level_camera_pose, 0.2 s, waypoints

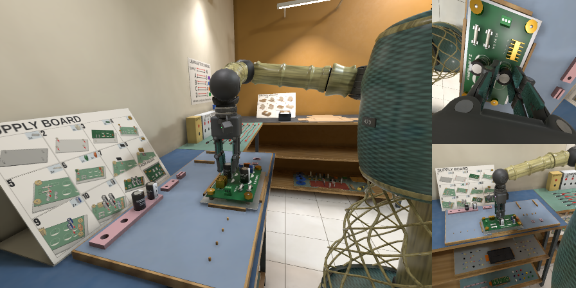R 26 209 578, 0 100 0, -95 0 31, 27. Base. Camera 300, -1 24 97, 100 5 0
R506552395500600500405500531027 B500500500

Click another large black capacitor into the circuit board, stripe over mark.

R506553395500600500405500531000
